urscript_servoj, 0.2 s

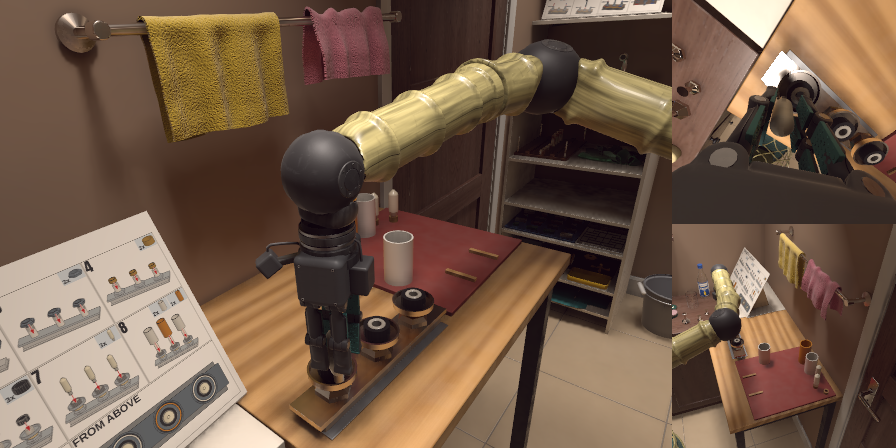R joints 110 9 80 89 -70 -84 -115, 695 196 948, 0 -1 -100, 22 -97 1, 28. Torso joints 500. Camera 444 556 1315, 50 -76 -41, -85 -53 -6
servoj([1.9210, 0.1500, 1.3948, 1.5586, -1.2235, -1.4656, -2.0094])
rq_move(192)
set_torso([0.500])

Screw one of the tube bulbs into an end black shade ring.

servoj([1.9213, 0.1514, 1.3958, 1.5630, -1.2260, -1.4647, -2.0370])
rq_move(226)
